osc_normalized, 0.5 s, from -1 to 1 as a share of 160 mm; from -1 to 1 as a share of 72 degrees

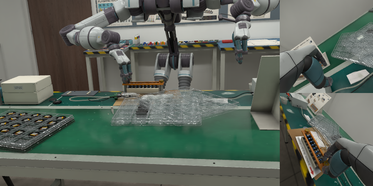R 532 -118 84, -1 1 -100, 71 70 0, 17, tips 21 39 153, 34 75 155, 9 77 154. L 579 480 208, 1 0 -100, -98 -17 -1, 30, tips 22 -23 153, 22 -92 155, 9 -54 92. Base. Camera 1962 519 441, -90 -35 -27, -34 94 -6

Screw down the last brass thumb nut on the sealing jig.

[0.001, 0.002, -0.002, -0.003, -0.003, 0.092, 0.67, -0.015, -0.032, 0.002, 0.003, 0.024, 0.006, 0.001, 0.023, 0.004, 0.000, 0.000, 0.000, 0.000, 0.000, 0.000, 0.49, 0.000, 0.000, 0.000, 0.000, 0.000, 0.000, 0.000, 0.000, 0.000, 0.000, 0.000, 0.000]
